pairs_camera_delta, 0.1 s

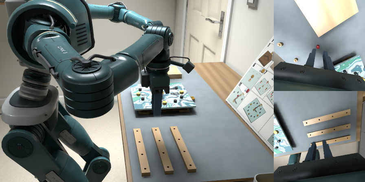R 56 52 801, 0 91 42, 11 42 -90, 21. L 75 -72 1247, 0 91 42, 77 26 -58, 24. Base. Camera 498, 0 -91 -41

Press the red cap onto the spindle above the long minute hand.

R: position x=+0 y=+0 z=+0 grip=-1 | L: position x=-1 y=+5 z=+14 rotation rx=-0.2 ry=-1.1 rz=-0.5 | base forward=+0 left=+0 turn_left=+0.0
